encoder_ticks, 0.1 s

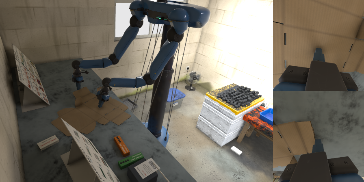R joints 13 26 67 0 -93 -29, 576 -334 897, 1 -1 -100, 26 -96 1, 0. L joints -32 16 73 -1 -75 49, 512 -54 857, 22 -12 -97, 26 -95 18, 0. Torso joints 786. Base. Camera 1039 1021 1739, -55 -66 -52, -80 60 8
2199,2342,2811,2045,995,1723,0,1683,2235,2878,2042,1194,2602,0,786,0,0,2048

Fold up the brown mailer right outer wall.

2191,2343,2832,2092,946,1735,0,1684,2240,2848,2041,1216,2602,0,785,0,0,2048
